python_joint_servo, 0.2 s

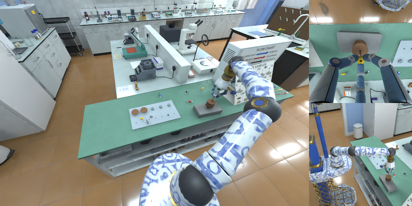R joints 63 60 65 58 -49 86 -83, 545 -340 181, 4 4 -100, 33 94 5, 14, tips 0 -14 146, 13 7 147, -14 8 147. Torso joints 509. Base. Camera 19 143 732, 67 -7 -74, -10 -99 0
arm.servo_j([1.101, 1.046, 1.136, 1.015, -0.856, 1.495, -1.451])
arm.gripper.move(0.014)
arm.move_thumb(0.000, -0.014, 0.146)
arm.move_index(0.013, 0.007, 0.147)
arm.move_middle(-0.014, 0.008, 0.147)
torso.move(0.509)
base.move(0.000, 0.000, 0.000)

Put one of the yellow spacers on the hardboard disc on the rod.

arm.servo_j([1.103, 1.050, 1.133, 1.022, -0.857, 1.486, -1.450])
arm.gripper.move(0.000)
arm.move_thumb(0.000, -0.006, 0.143)
arm.move_index(0.002, 0.001, 0.141)
arm.move_middle(-0.004, 0.003, 0.142)
